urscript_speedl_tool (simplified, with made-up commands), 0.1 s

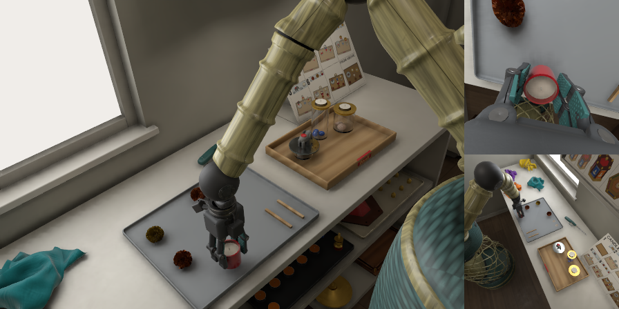R -77 813 668, 0 100 0, 75 0 66, 52. Base. Camera 876, -5 61 79, 100 8 0

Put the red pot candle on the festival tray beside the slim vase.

speedl(in_tool([0.041, 0.233, -0.047, 0.00, 0.00, 0.00]), a=5)
rq_move(149)
set_base([0.000, 0.000, 0.00])
